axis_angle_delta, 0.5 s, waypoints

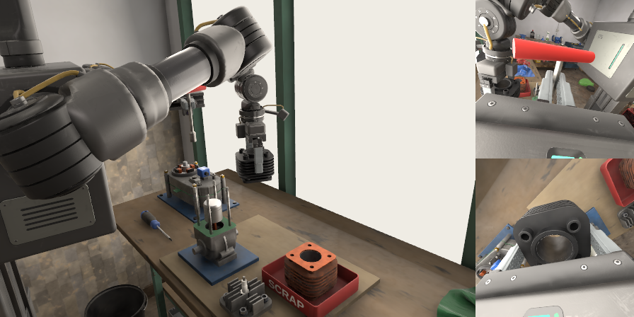R 543 84 235, 0 0 -100, -30 -95 0, 100. L 422 237 393, -22 -98 0, -98 22 0, 9. Base. Camera 98 -724 565, 41 85 -32, 89 -46 -6

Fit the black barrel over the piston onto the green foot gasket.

right position: -8.5 -3.0 5.7; rotation: 0.01 0.00 1.00 14.5; gripper: 9.0
left position: -0.2 -0.1 0.0; rotation: 0.61 -0.78 0.13 0.1; gripper: 0.4
base: 0.0 0.0 0.0
